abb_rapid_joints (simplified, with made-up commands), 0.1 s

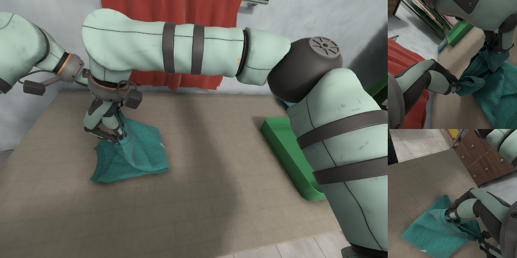R joints 128 41 -87 85 140 -83 2, 549 18 868, 0 -34 -94, 0 94 -34, 0, tips 12 31 106, 18 42 105, 4 43 107. L joints 99 37 -43 61 132 -94 -20, 666 23 869, 0 -15 -99, 0 99 -15, 0, tips 12 -31 105, 17 -43 106, 2 -42 107. Torso joints 76. Base. Head -21 24. Camera 282 -34 1160, 63 -32 -71, -32 -94 13
T_ROB_R: MoveAbsJ [127.9,41.1,-86.8,84.9,140.2,-83.3,2.2], v10, fine, tool0;
T_ROB_R: g_MoveTo 0.0;
T_ROB_R: Set_thumb [11.7,31.2,106.4];
T_ROB_R: Set_index [17.6,42.1,105.5];
T_ROB_R: Set_middle [3.8,43.0,106.5];
T_ROB_L: MoveAbsJ [98.9,37.3,-42.9,60.8,132.2,-94.5,-20.2], v10, fine, tool0;
T_ROB_L: g_MoveTo 0.0;
T_ROB_L: Set_thumb [12.2,-31.3,105.0];
T_ROB_L: Set_index [17.4,-43.1,105.8];
T_ROB_L: Set_middle [2.1,-41.7,106.7];
Set_torso [75.5];
Set_base [0.0,0.0,0.0];
Set_head [-20.6,24.2];

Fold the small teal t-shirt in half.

T_ROB_R: MoveAbsJ [127.9,41.2,-86.8,85.0,140.2,-83.2,2.2], v30, fine, tool0;
T_ROB_R: Set_thumb [14.1,56.6,97.6];
T_ROB_R: Set_index [16.1,27.3,99.6];
T_ROB_R: Set_middle [4.1,34.6,102.3];
T_ROB_L: MoveAbsJ [98.9,37.3,-42.9,60.8,132.1,-94.5,-20.2], v30, fine, tool0;
T_ROB_L: Set_thumb [14.6,-50.0,97.9];
T_ROB_L: Set_index [16.2,-31.2,100.7];
T_ROB_L: Set_middle [4.2,-33.8,102.4];
Set_base [0.0,0.2,0.0];
